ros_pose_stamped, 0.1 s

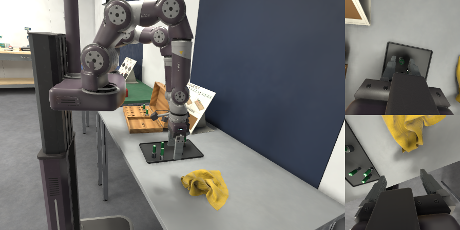R 338 -268 152, -1 0 -100, 1 -100 0, 94. L 474 21 96, 42 7 -91, 15 -99 -1, 36. Base. Camera 128 -992 562, 24 91 -34, 97 -22 9
right_pose: {position: {x: 0.3379, y: -0.2680, z: 0.1520}, orientation: {x: -1.000, y: -0.004, z: 0.003, w: 0.002}}
right_gripper: {position: 0.0940}
left_pose: {position: {x: 0.4739, y: 0.0209, z: 0.0962}, orientation: {x: -0.974, y: -0.074, z: -0.215, w: 0.020}}
left_gripper: {position: 0.0356}
base: {forward: 0.0000, left: 0.0000, turn_left: 0.000}

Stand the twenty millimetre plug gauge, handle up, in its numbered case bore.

right_pose: {position: {x: 0.3380, y: -0.2681, z: 0.1519}, orientation: {x: -1.000, y: -0.004, z: 0.003, w: 0.002}}
left_pose: {position: {x: 0.4735, y: 0.0205, z: 0.0844}, orientation: {x: -0.974, y: -0.074, z: -0.215, w: 0.020}}
base: {forward: 0.0001, left: 0.0000, turn_left: 0.000}
